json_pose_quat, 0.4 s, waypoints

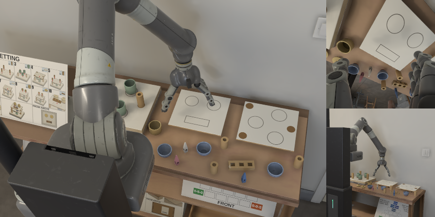R 534 -105 154, -13 -7 -99, 48 -88 0, 152, tips 0 -92 176, 30 90 178, 0 90 178, -30 90 178. Camera -404 -336 1302, 60 21 -77, 25 -97 -7
{"arm": {"position": [0.534, -0.105, 0.154], "rotation": [0.019, 0.967, 0.246, -0.070], "gripper": 0.152, "thumb": [0.000, -0.092, 0.176], "index": [0.030, 0.090, 0.178], "middle": [0.000, 0.090, 0.178], "ring": [-0.030, 0.090, 0.178]}}

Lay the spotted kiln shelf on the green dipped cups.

{"arm": {"position": [0.548, -0.239, 0.133], "rotation": [0.020, 0.895, 0.444, -0.036], "thumb": [0.000, -0.093, 0.176], "middle": [0.000, 0.091, 0.178], "ring": [-0.030, 0.091, 0.178]}}
